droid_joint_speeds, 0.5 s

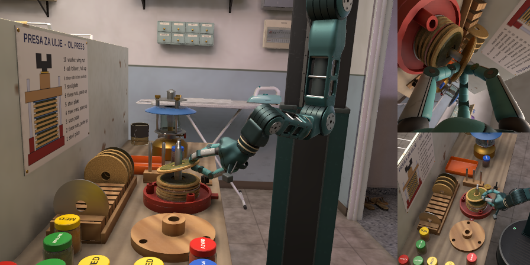R joints 32 -7 109 -29 -89 64, 270 -331 104, -15 -94 -31, -5 -31 95, 5, tips 0 -16 153, 7 4 150, -7 4 149. Torso joints 739. Base. Camera 1172 -85 374, -95 -25 -20, -26 96 4

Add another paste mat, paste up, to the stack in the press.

[0.17, 0.05, 0.01, 0.28, -0.10, -0.18, 0.91, 0.000, -0.024, 0.005, 0.019, 0.010, 0.007, -0.015, 0.009, 0.006, 0.000, 0.000, 0.000, 0.000]
